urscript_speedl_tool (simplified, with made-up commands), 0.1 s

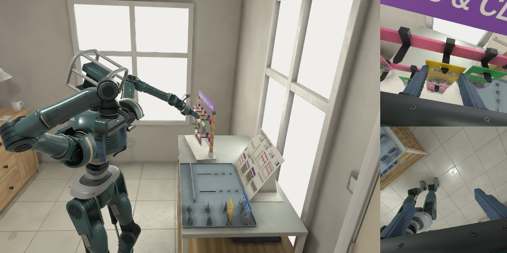R -240 424 797, 1 100 0, -32 0 -95, 110. L 69 652 1767, 80 57 19, 23 0 -97, 56. Base. Camera 933, 1 38 92, 100 -3 0

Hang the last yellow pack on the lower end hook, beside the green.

right: speedl(in_tool([0.000, 0.000, 0.000, 0.00, 0.00, 0.00]), a=5)
right: rq_move(0)
left: speedl(in_tool([0.005, 0.003, 0.024, 0.00, 0.00, 0.00]), a=5)
left: rq_move(126)
set_base([0.000, 0.000, 0.00])
